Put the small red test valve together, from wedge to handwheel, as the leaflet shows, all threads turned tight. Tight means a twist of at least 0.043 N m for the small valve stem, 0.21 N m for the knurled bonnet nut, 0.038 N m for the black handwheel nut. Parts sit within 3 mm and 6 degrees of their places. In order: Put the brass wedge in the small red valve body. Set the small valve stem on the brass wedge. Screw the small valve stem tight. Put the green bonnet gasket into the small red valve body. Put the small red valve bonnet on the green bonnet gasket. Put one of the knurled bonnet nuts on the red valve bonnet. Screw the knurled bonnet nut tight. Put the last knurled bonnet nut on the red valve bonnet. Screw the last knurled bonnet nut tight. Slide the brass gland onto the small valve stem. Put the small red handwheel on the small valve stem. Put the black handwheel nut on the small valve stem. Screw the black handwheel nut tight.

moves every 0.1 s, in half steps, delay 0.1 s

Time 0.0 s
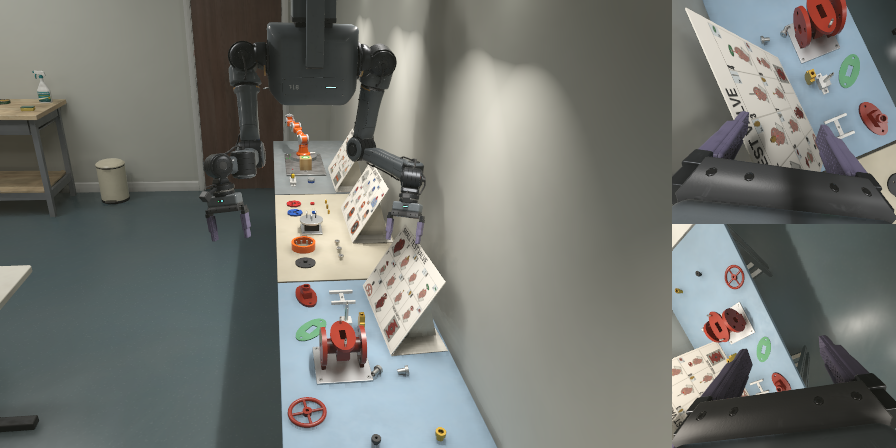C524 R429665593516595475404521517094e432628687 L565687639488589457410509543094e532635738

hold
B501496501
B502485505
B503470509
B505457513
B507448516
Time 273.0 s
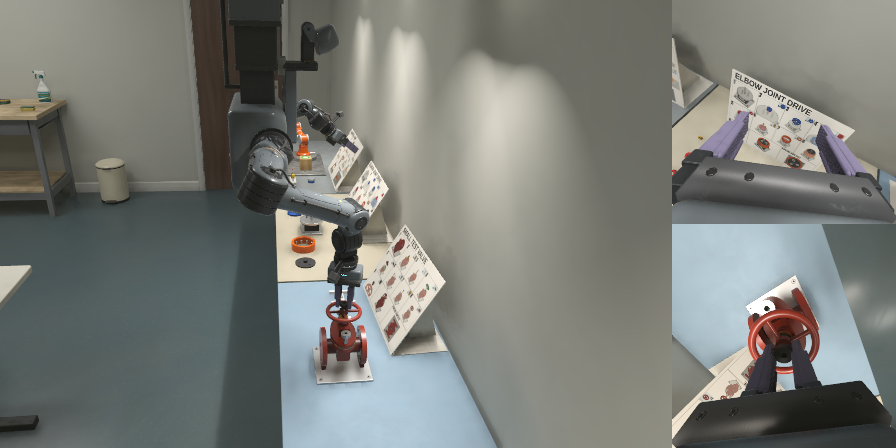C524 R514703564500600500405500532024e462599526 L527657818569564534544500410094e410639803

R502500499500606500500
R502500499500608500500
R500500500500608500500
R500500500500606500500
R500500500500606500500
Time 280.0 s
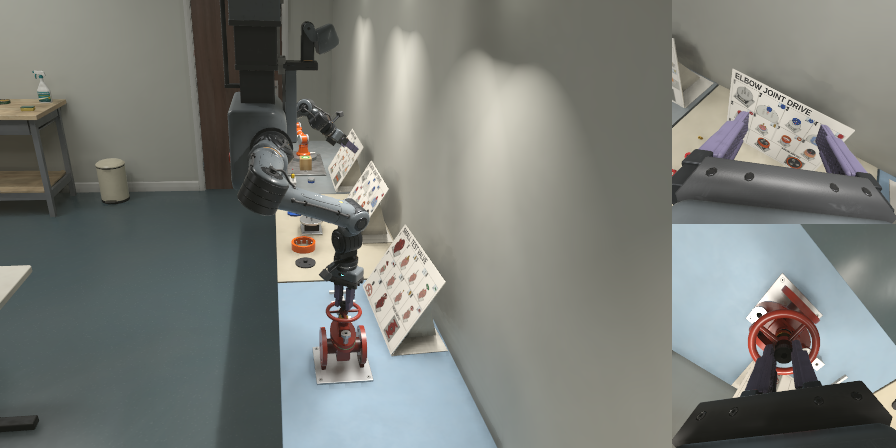C524 R514704564500600500419500559024e462600526 L527657818569564534544500410094e410639803

R500500500500606500500
R500500500500606500500
R500500500500608500500
R500500500500608500500
R500500500500606500500
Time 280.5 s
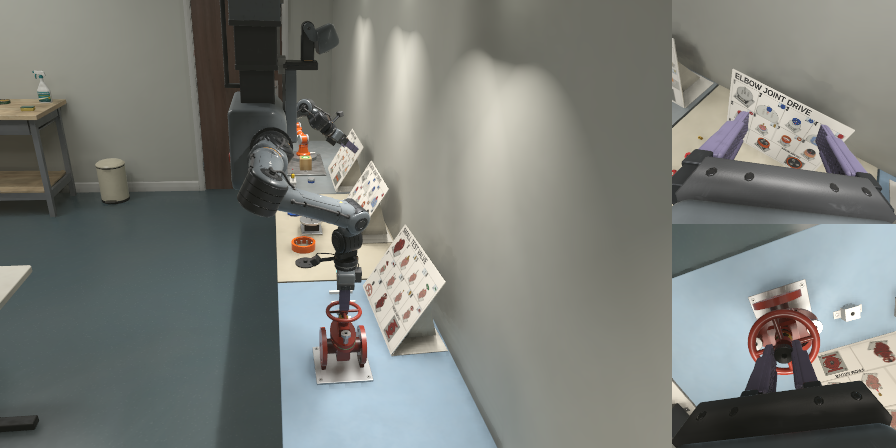C524 R514704564500600500509500600024e462600526 L527657818569564534544500410094e410639803

R500500500500598500510
R500500500500560500509
R500500500500520500500
hold
hold
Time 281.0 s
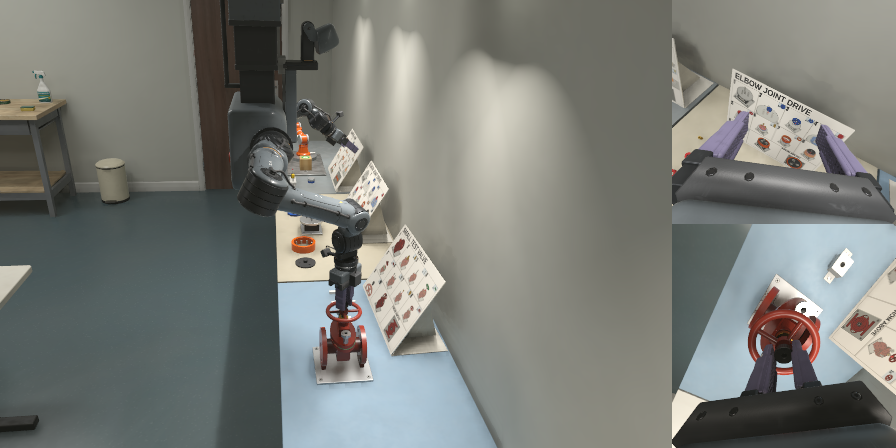C524 R514704564500600500562500578031e462600526 L527657818569564534544500410094e410639803

hold
R500500500500492500500
R500500500500456500500
R500500500500414500500
R500500500500396500500
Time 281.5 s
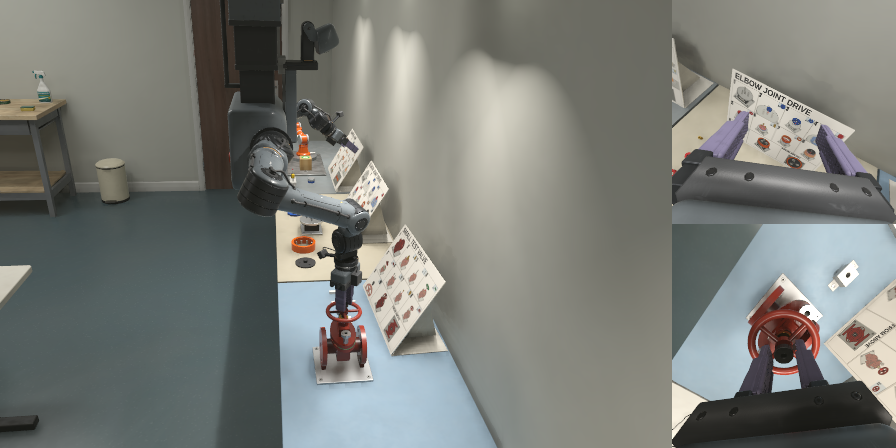C524 R514704565500600500542500591033e462600526 L527657818569564534544500410094e410639803

R500500500500394500500e500506500
R500500500500394500500
R500500500500394500500
R499500498500394500500
R500500500500394500500
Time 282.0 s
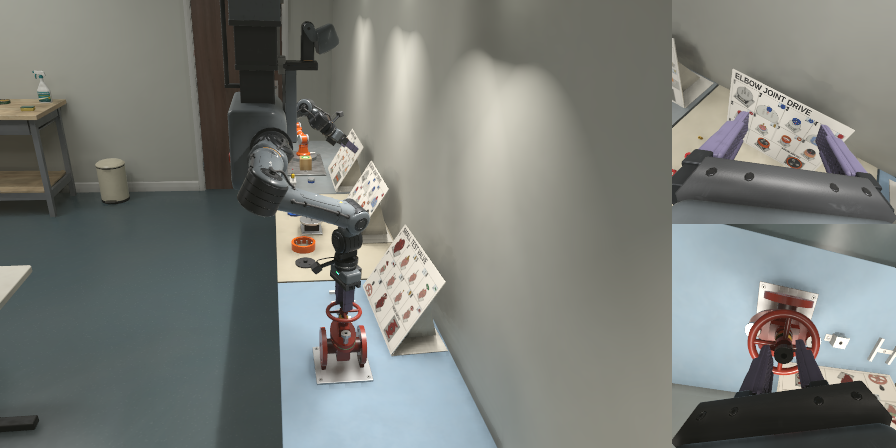C524 R514704564500600500444500583033e462600526 L527657818569564534544500410094e410639803

R500500500500394500500
R500500500500394500500
R500500500500394500500
R500500500500394500500e497504499
R500500500500394500500
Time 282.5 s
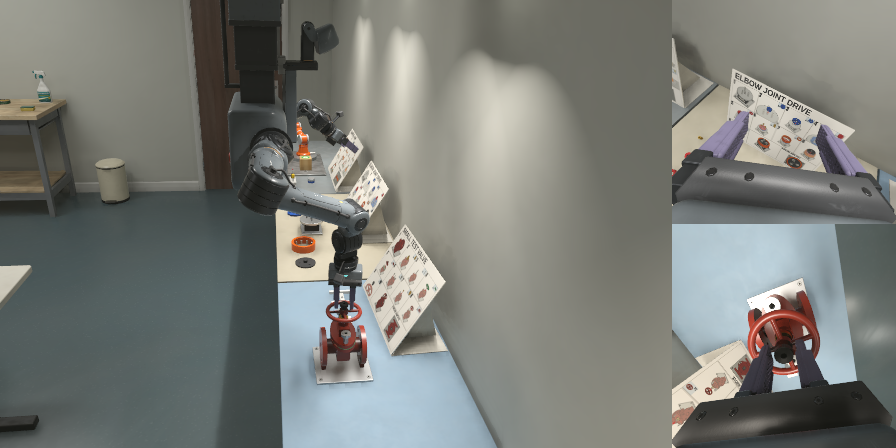C524 R514704564500600500400500495033e462599526 L527657818569564534544500410094e410639803

R500500500499394498500
R500500500500394500500
R500500500500394500500
R500500500500394500500
R500500500500394500500
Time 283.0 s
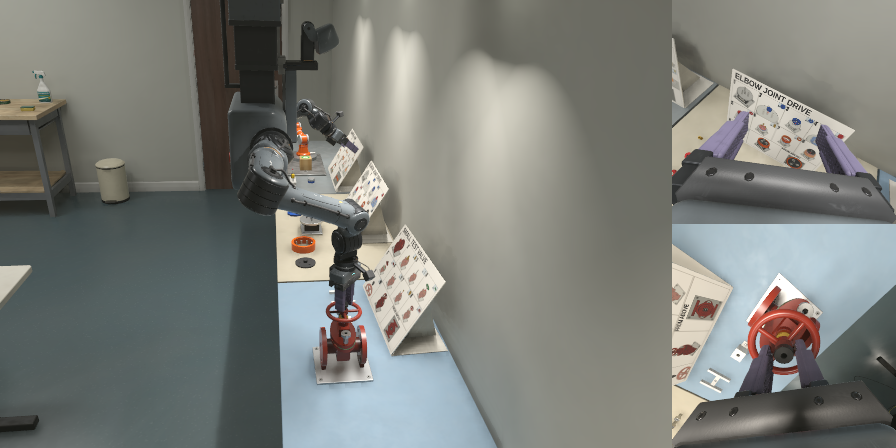C524 R514704564500600500452500412033e462599526 L527657818569564534544500410094e410639803

R500500500500394500500
R500500500500394500500e497500499
R500500500500394500500
R503500501502394499500
R500500500502394499500
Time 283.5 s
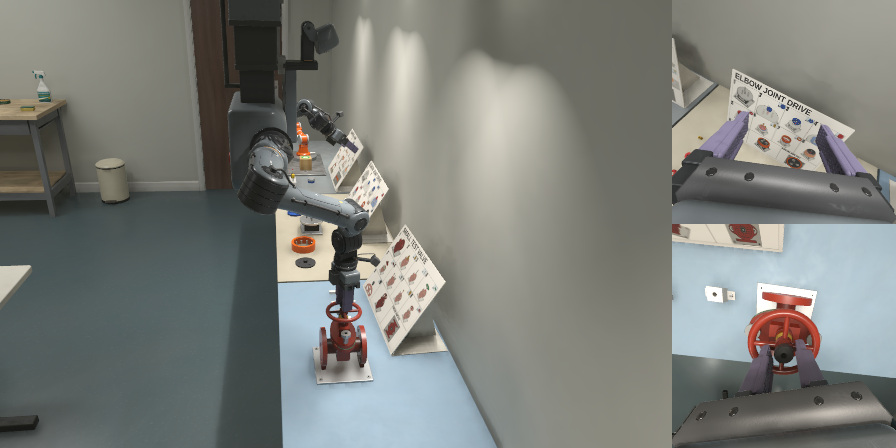C524 R514704564500600500551500414033e462599526 L527657818569564534544500410094e410639803

R500500500500394500500
R500500500500394500500e500508500
R500500500500400500500
R500498500500438500500
hold
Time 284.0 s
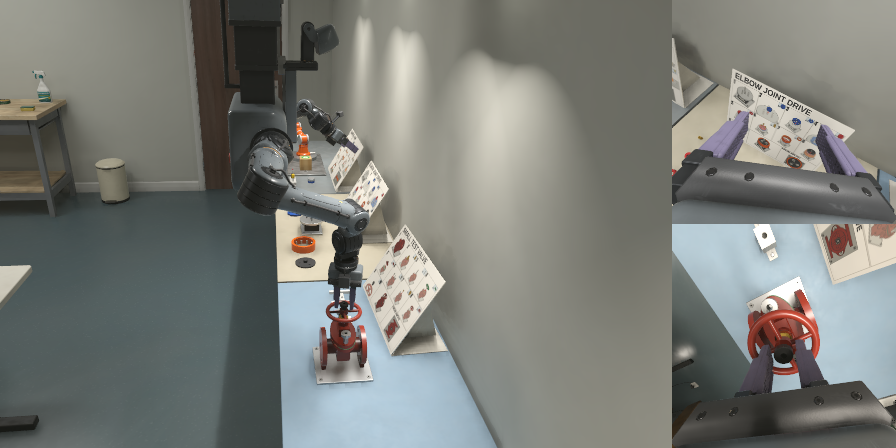C524 R514704564500600500600500492033e462599526 L527657818569564534544500410094e410639803

R500500500500498500500
R500502500500500500486
hold
R500500500
hold
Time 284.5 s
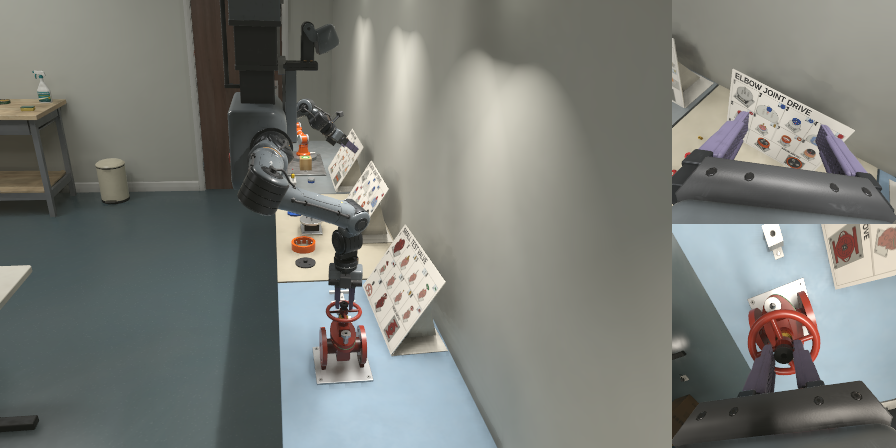C524 R514704564500600500600500495024e462599526 L527657818569564534544500410094e410639803

hold
hold
R500500500500500500494
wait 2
R500500500500546500500
R500500500500592500500
R500500500500606500500
R500500500500606500500
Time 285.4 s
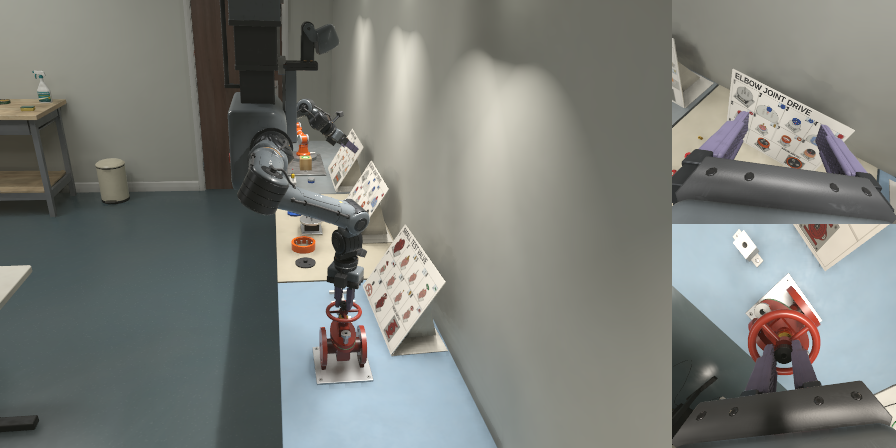C524 R514704564500600500588500452024e462599526 L527657818569564534544500410094e410639803

R500500500500606500500
R500500500500606500500
R500500500500606500500
R500500500500606500500
R500500500500606500500
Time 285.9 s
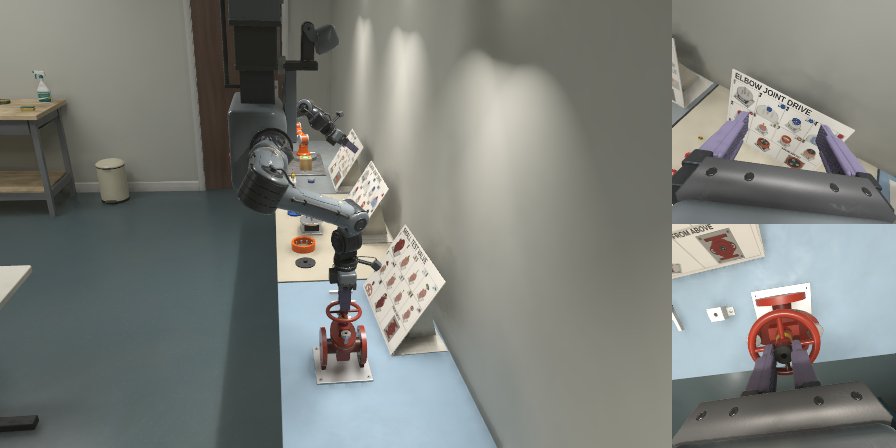C524 R514704564501600500505500400024e462599526 L527657818569564534544500410094e410639803

R500500500500606500500e497508499
R500500500500606500500
R500500500500606500500
R500500500500606500500
R500500500500608500500
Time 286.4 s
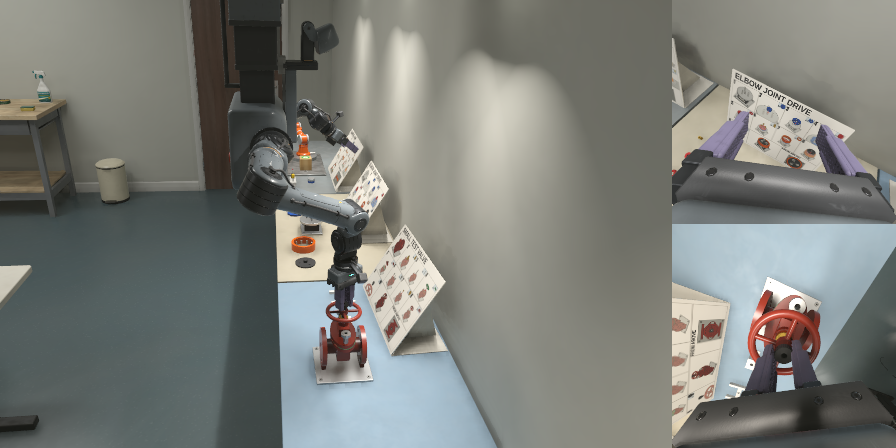C524 R514704564501600500417500444024e462600526 L527658818569564534544500410094e410639803

R500500500500608500500
R500500500500606500500
R500500500500606500500
R500500500500606500500
R500500500500606500500e497506499
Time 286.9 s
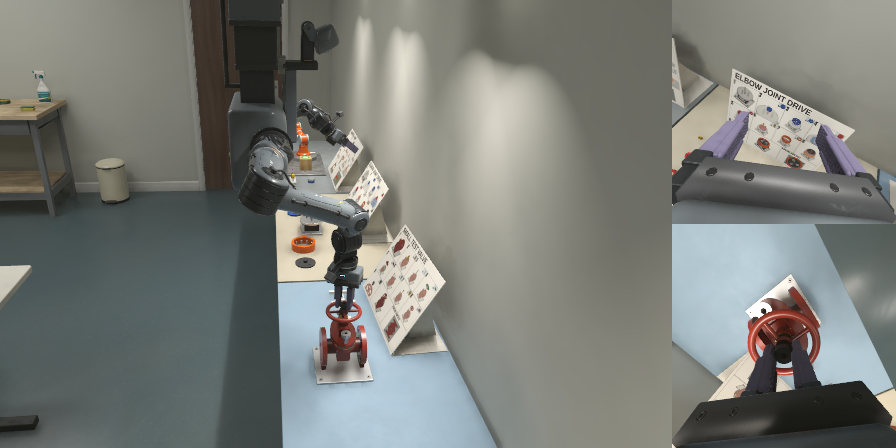C524 R514704564500600499410501543024e462600526 L527657818569564534544500410094e410639803

R500500500500606500500
R500500500500606500500
R500500500500606500500
R500500500500606500500
R500500500500608500500
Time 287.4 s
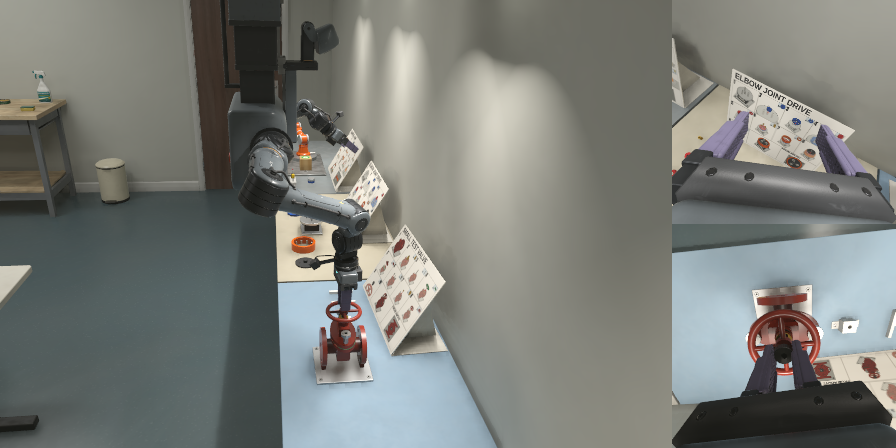C524 R514704564500600499489501599024e463600526 L527657818569564534544500410094e410639803

R500500500500608500500
R500500500500598500510
R500500500500560500509
R500500500500520500500
hold
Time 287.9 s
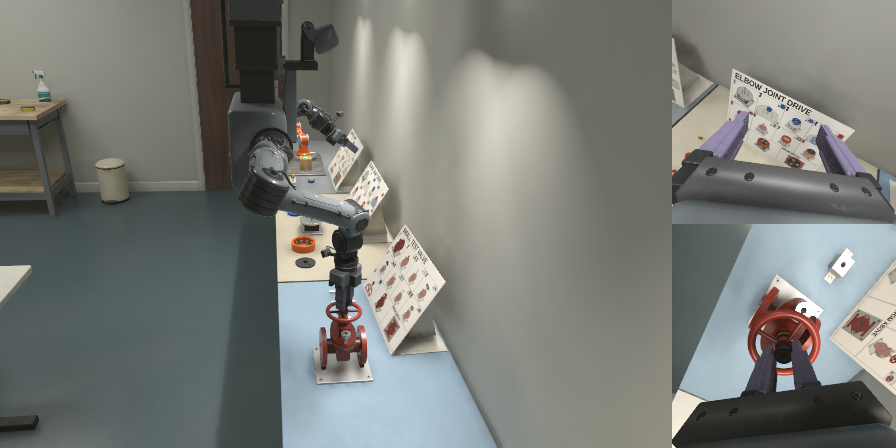C524 R514704565499600500563500578025e463600526 L527657818569564534544500410094e410639803

hold
R500500500500500500500
R500500500500492500500
R500500500500454500500e497504499
R500500500500416500500
R500500500500398500500
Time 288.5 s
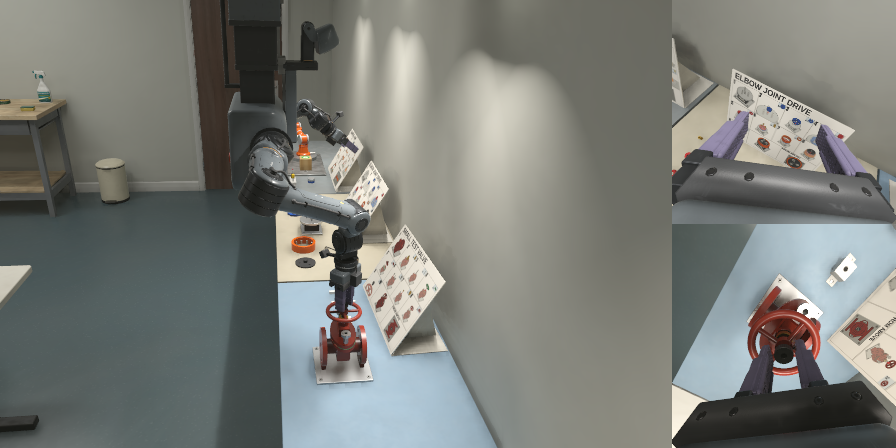C524 R514704564499600500550501586033e462601526 L527657818569564534544500410094e410639803

R500500500500394500500
R500500500500394500500
R500500500500394500500
R499500498500394500500
R499500498500396500500e493504498
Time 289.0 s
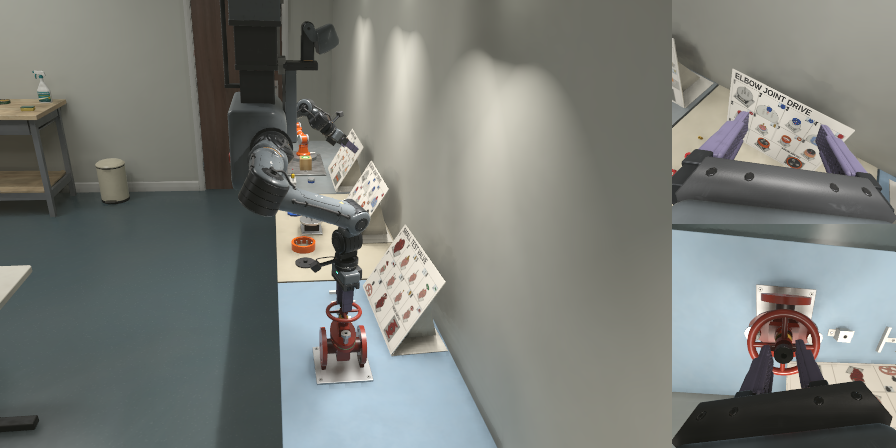C524 R514704565500600500454500589033e463600526 L527657818569564534544500410094e410639803

R500500500500396500500
R501500502500394500500
R500500500500394500500
R500500500500394500500
R500500500500394500500
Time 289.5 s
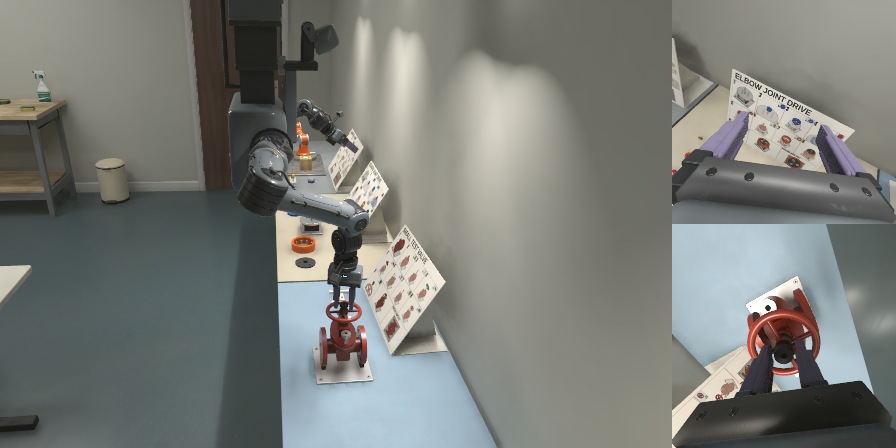C524 R514704564500600500400500508033e462600526 L527657818569564534544500410094e410639803

R500500500500394500500
R500500500500396500500
R500500500500396500500
R501500502500394500500
R500500500500394500500e497506499
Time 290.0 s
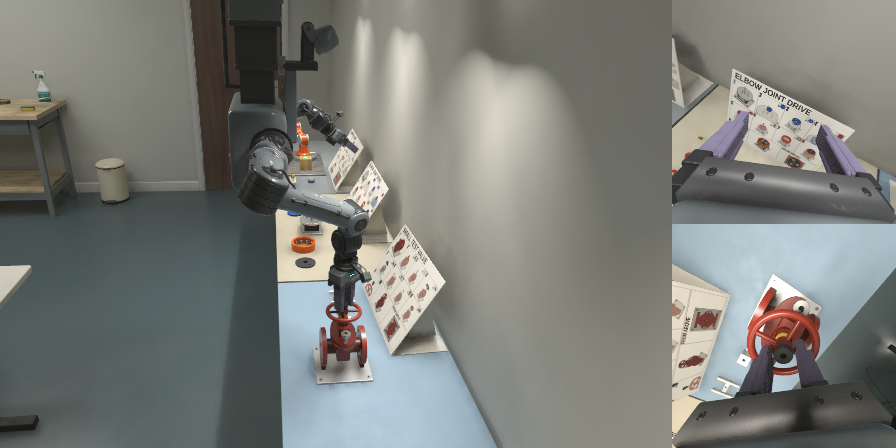C524 R514704564500600500441500419033e462599526 L527657818569564534544500410094e410639803

R500500500500394500500
R502500499502396499500
R500500500500396500500
R500500500500394500500
R500500500500394500500
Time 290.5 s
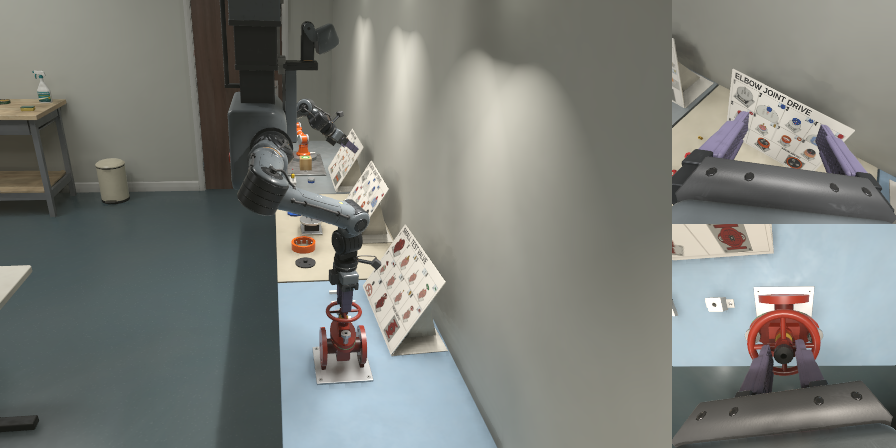C524 R514704564500600500538500407033e462600526 L527658818569564534544500410094e410639803

R500500500500394500500
R500500500500394500500
R500500500502396499500
R500500500502396499500
R500500500500402500500
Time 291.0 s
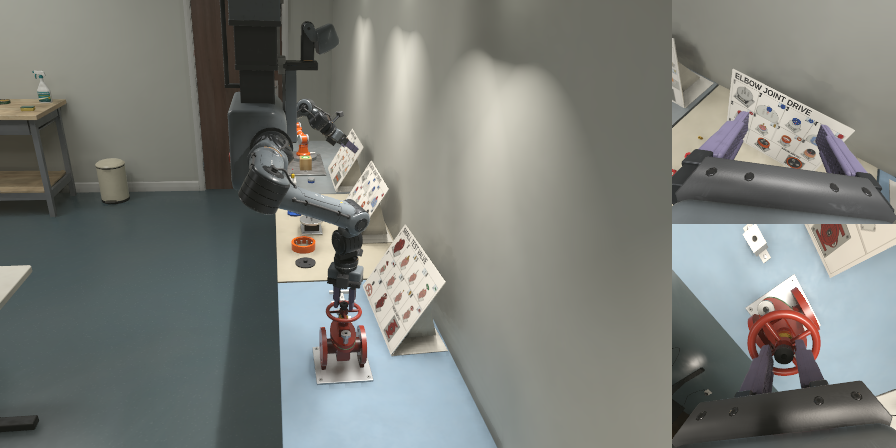C524 R514704565500600501599500484033e463599526 L527657818569564534544500410094e410639803

R500500500500440500500e500506500
R500500500500480500500
hold
R500500500500500500486
hold
hold
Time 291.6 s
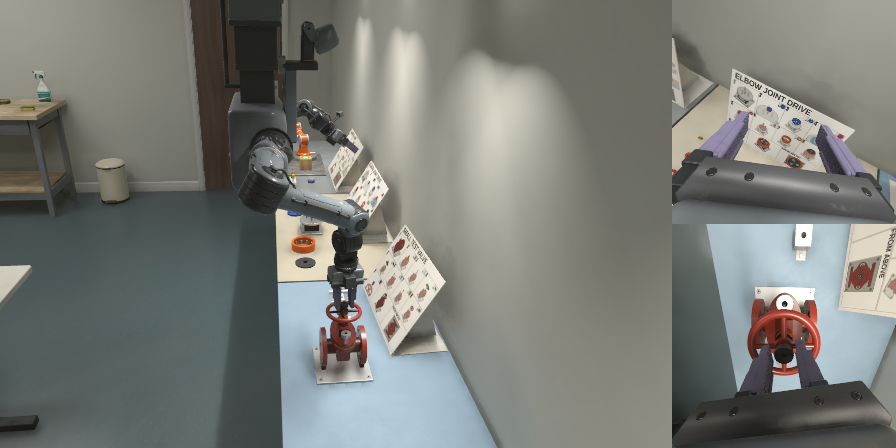C524 R514704564500600500595500531033e463599526 L527657818569564534544500410094e410639803

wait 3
R500500500500500500494
hold
hold
R500500500500546500500
R500500500500592500500
R500500500500604500500
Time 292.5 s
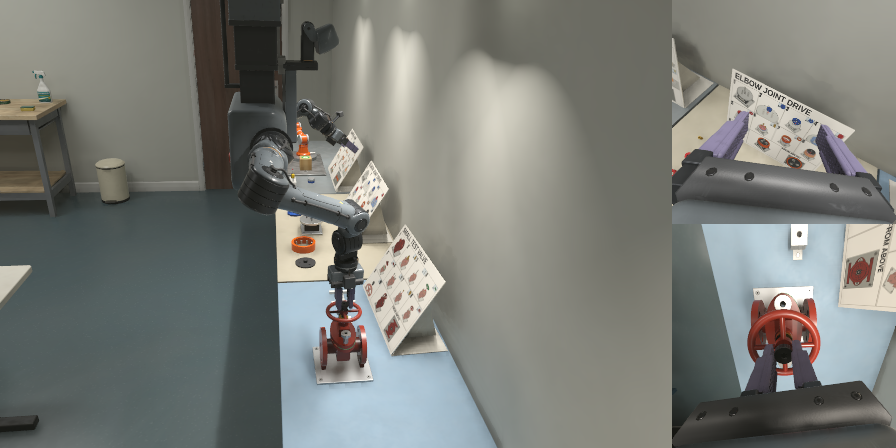C524 R514704564500600501599500517024e463599526 L527657818569564534544500410094e410639803

R500500500500606500500
R500500500500606500500
R500500500500606500500
R500500500500606500500e500506500
R500500500500606500500
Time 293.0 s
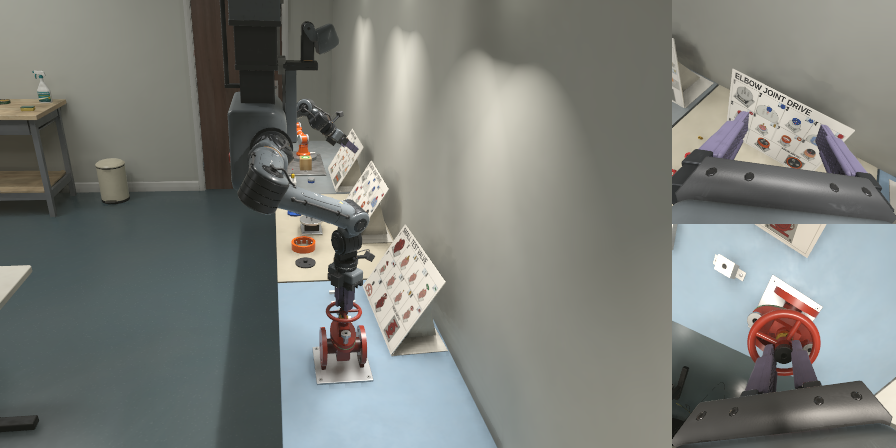C524 R514704564500600500566500425024e463599526 L527657818569564534544500410094e410639803

R500500500500606500500
R500500500500606500500
R500500500500606500500
R500500500500606500500
R500500500500606500500
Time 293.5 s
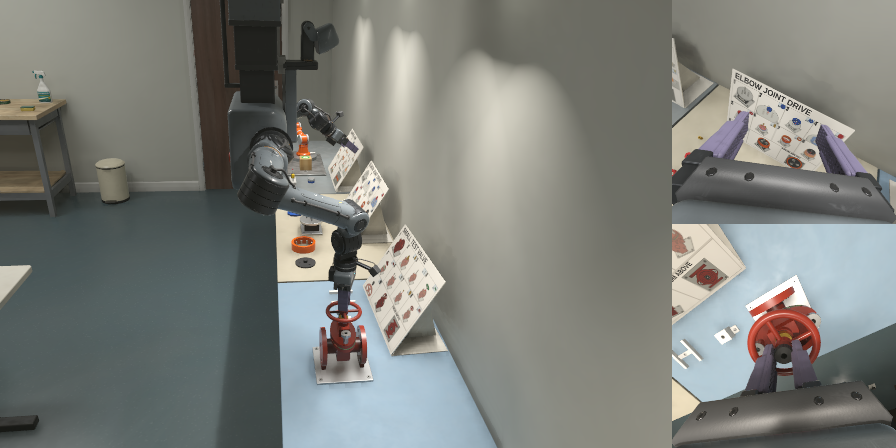C524 R514704564501600500470500405024e462599526 L527658818569564534544500410094e410639803

R500500500500606500500e500508500
R500500500500608500500
R500500500500608500500
R500500500500606500500
R500500500500606500500
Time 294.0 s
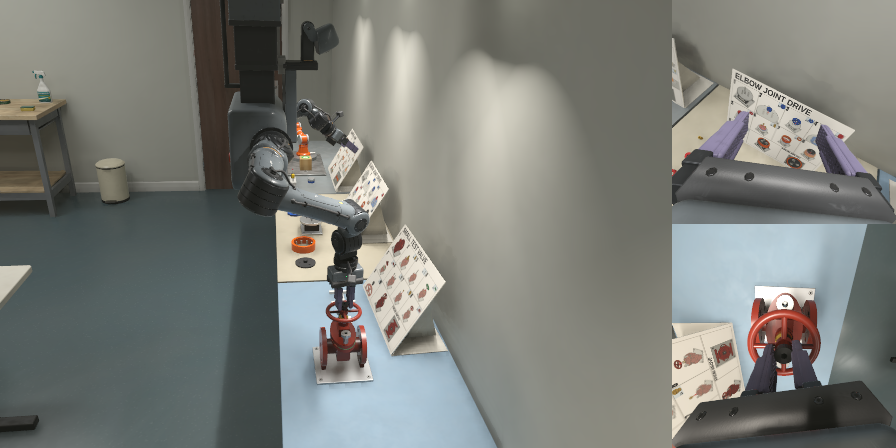C524 R514704564500600499403500477024e462600526 L527657818569564534544500410094e410639803

R500500500500606500500
R500500500500606500500
R500500500500606500500
R500500500500608500500e497506499
R500500500500606500500
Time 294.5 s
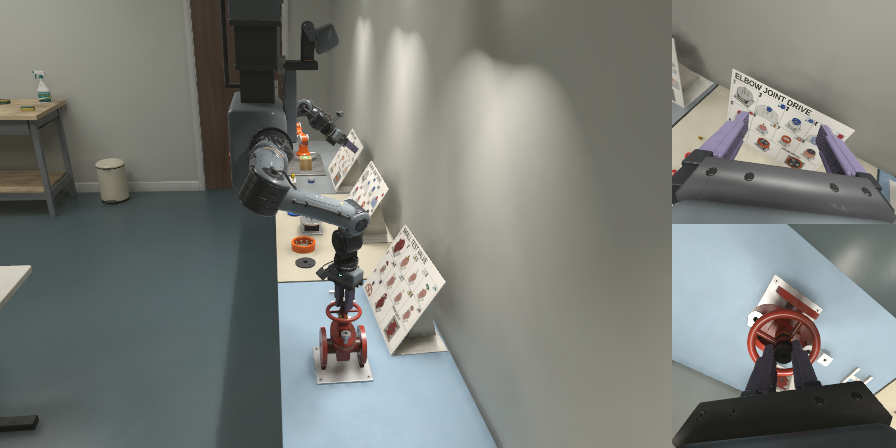C524 R514705564500600499430500571024e463600526 L527657818569564534544500410094e410639803

R500500500500606500500
R500500500500606500500
R500500500500600500500
R500500500500564500500
hold
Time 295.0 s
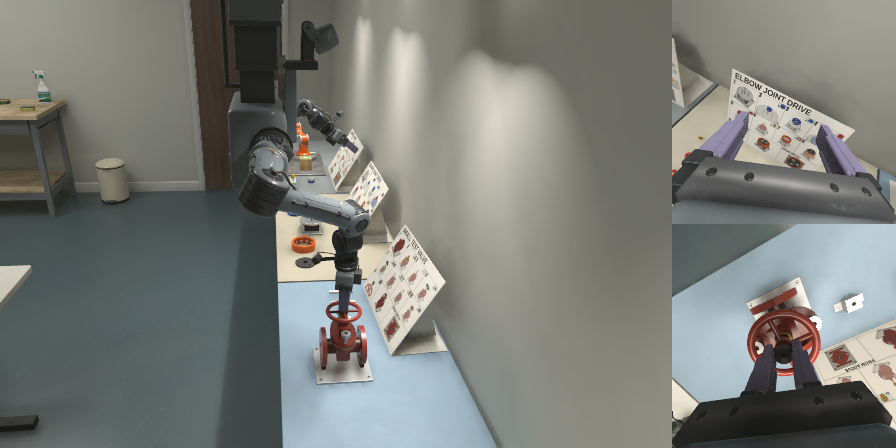C524 R514705564499600500522500598025e463601526 L527657818569564534544500410094e410639803

hold
hold
R500500500500520500500
R500500500500536500500
R500500500500526500500
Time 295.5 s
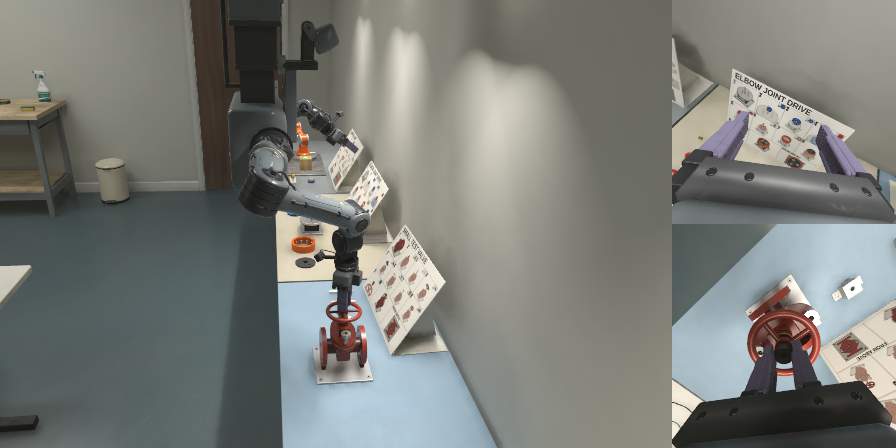C524 R514705564499600500537500593024e463600526 L527657818569564534544500410094e410639803

hold
hold
R500500500500500500490
hold
R500500500500506500500
R500500500500526500500
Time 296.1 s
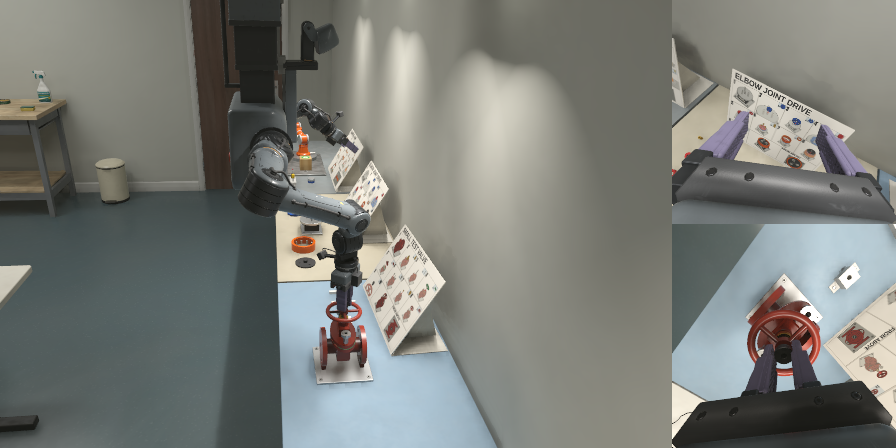C524 R514705564499600500548500588024e463600526 L527657818569564534544500410094e410639803

R500500500500544500500
R500500500500534500500
hold
hold
R500500500500502500511
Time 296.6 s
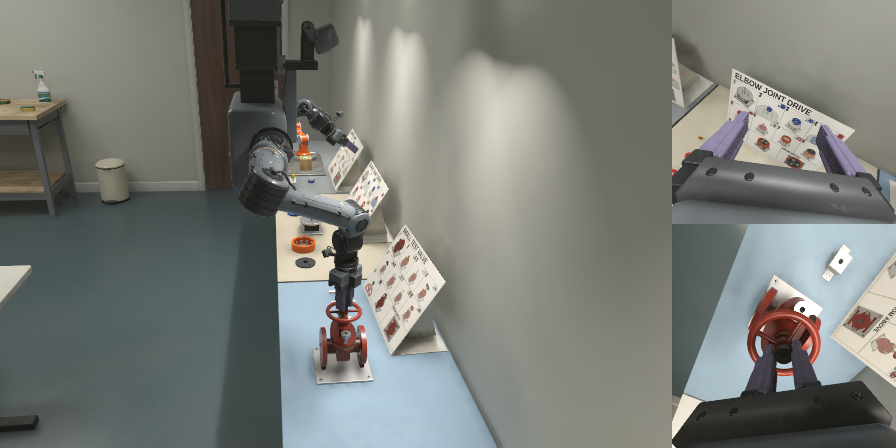C524 R514705564500600500566500575024e463600526 L527657818569564534544500410094e410639803

hold
R500500500500500500500
hold
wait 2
R500496500
R500476500
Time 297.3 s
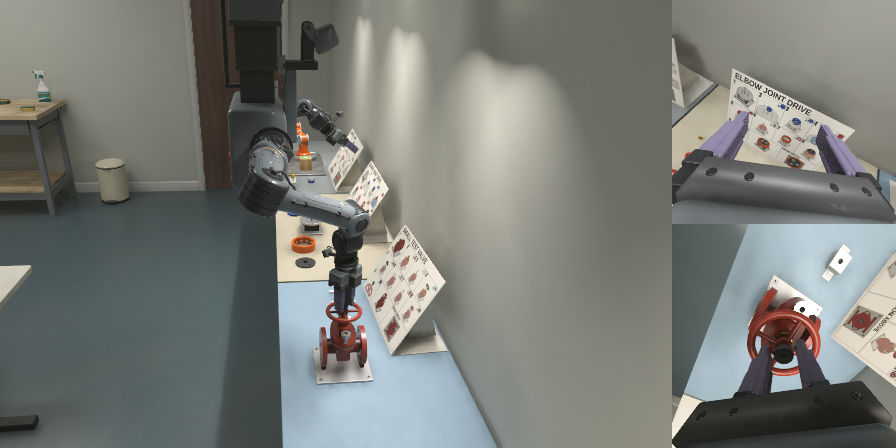C524 R514705564500600500566500575035e463600526 L527657818569564534544500410094e410639803

R495454498500500500535e474488499
R475442486e448476503
R453440471e419460507
R431450460e399450516
R420462453
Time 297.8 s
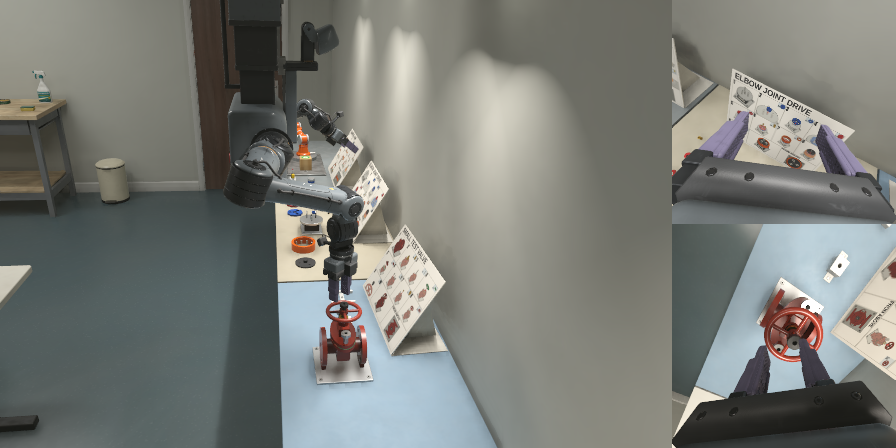C524 R508692561500600500566500575049e451595526 L527657818569564534544500410094e410639803

R423472454
R431476460
R453482471
R470488483
R487494494
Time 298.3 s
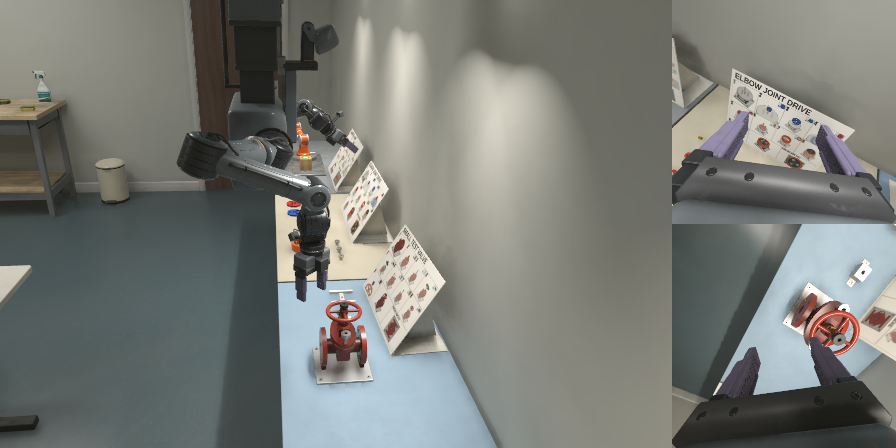C524 R489684550500600500566500575070e426582535 L526658818569564534544500410094e410639803

hold
hold
hold
hold
hold
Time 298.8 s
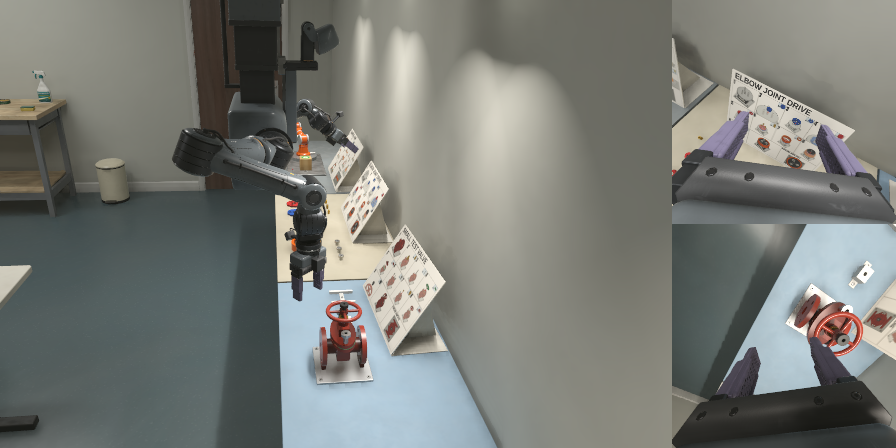C524 R488684549500600500566500575070e424581537 L527657818569564534544500410094e410639803

hold
hold
hold
hold
hold
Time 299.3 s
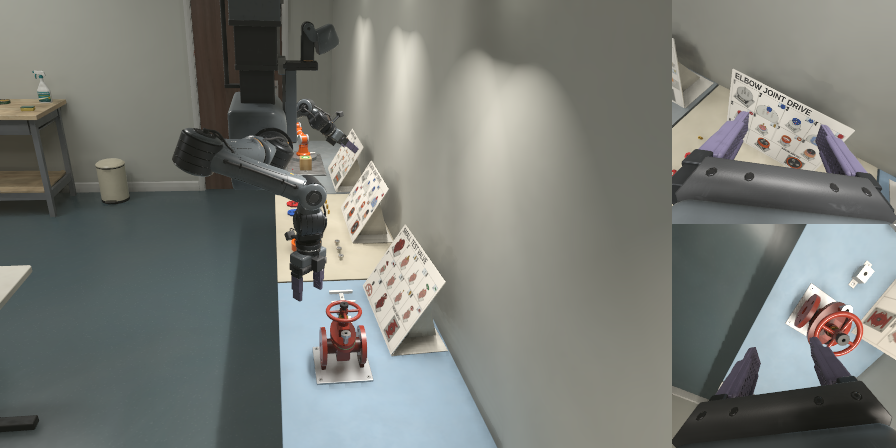C524 R488684549499600500566500575070e424581537 L527657818569564534544500410094e410639803

done
